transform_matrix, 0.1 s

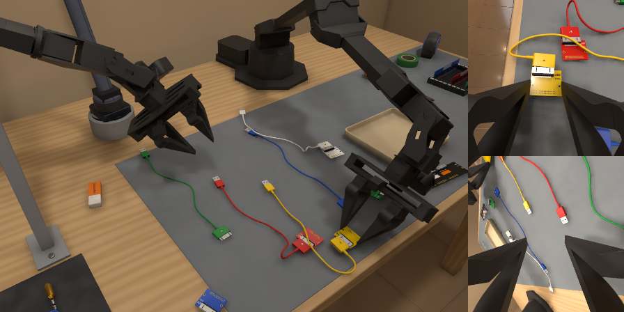R 282 27 92, 39 50 -77, -57 -52 -63, 43. L 563 110 16, -13 -58 -80, -98 18 3, 34. Camera 740 -326 498, -58 55 -61, 69 72 -1
right matrix: 0.722 -0.573 0.388 0.282 -0.687 -0.524 0.504 0.027 -0.085 -0.630 -0.772 0.092; gripper: 0.043
left matrix: -0.123 -0.984 -0.130 0.563 -0.792 0.176 -0.585 0.110 0.598 0.031 -0.801 0.016; gripper: 0.034

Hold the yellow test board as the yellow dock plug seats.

right matrix: 0.727 -0.567 0.387 0.282 -0.682 -0.531 0.504 0.025 -0.080 -0.630 -0.772 0.092
left matrix: -0.122 -0.983 -0.134 0.563 -0.791 0.178 -0.586 0.111 0.600 0.034 -0.799 0.012; gripper: 0.024
